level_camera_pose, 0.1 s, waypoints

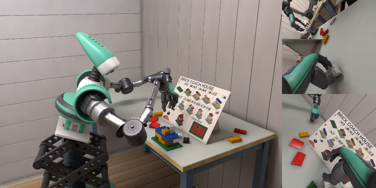R 144 519 1405, 0 100 1, 67 -1 74, 44, tips 15 17 124, 24 77 125, 6 77 125, -10 40 66, -22 39 60. L 191 636 1863, 19 98 -3, 21 -1 98, 26, tips 14 -24 124, 24 -65 125, 6 -65 125, -10 -43 56, -22 -42 51. Base. Camera 1426, 0 30 96, 100 1 0
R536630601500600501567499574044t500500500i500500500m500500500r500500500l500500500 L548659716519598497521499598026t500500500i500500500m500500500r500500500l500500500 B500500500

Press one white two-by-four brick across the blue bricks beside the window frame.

R536630601500600501568499574044r500500499l500499500 L548659716519598497520499598010t504471490i497515495m499513495r500501500l501501501
